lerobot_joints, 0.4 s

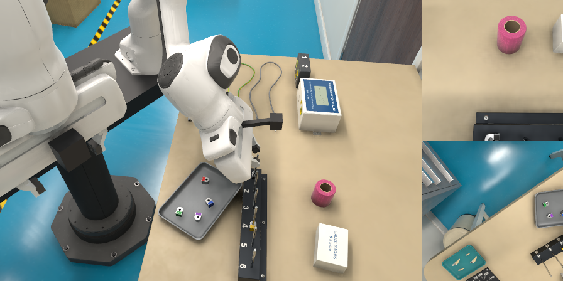R joints 12 0 5 108 0 72 16, 599 -202 345, 0 0 -100, 0 100 0, 80. L joints 14 25 10 114 -65 40 -69, 673 149 110, 49 37 -79, 59 -80 0, 27. Camera 939 -289 725, -45 49 -75, 74 67 0
{"right_j1.pos": 11.5, "right_j2.pos": 0.0, "right_j3.pos": 4.8, "right_j4.pos": 107.6, "right_j5.pos": 0.0, "right_j6.pos": 72.4, "right_j7.pos": 16.3, "right_grip.pos": 100, "left_j1.pos": 14.4, "left_j2.pos": 25.2, "left_j3.pos": 9.9, "left_j4.pos": 113.5, "left_j5.pos": -65.5, "left_j6.pos": 40.4, "left_j7.pos": -69.2, "left_grip.pos": 34}

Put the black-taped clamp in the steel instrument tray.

{"right_j1.pos": 11.5, "right_j2.pos": 0.0, "right_j3.pos": 4.8, "right_j4.pos": 107.6, "right_j5.pos": 0.0, "right_j6.pos": 72.4, "right_j7.pos": 16.2, "right_grip.pos": 100, "left_j1.pos": 15.7, "left_j2.pos": 32.1, "left_j3.pos": 7.5, "left_j4.pos": 111.3, "left_j5.pos": -71.6, "left_j6.pos": 37.5, "left_j7.pos": -62.6, "left_grip.pos": 34}
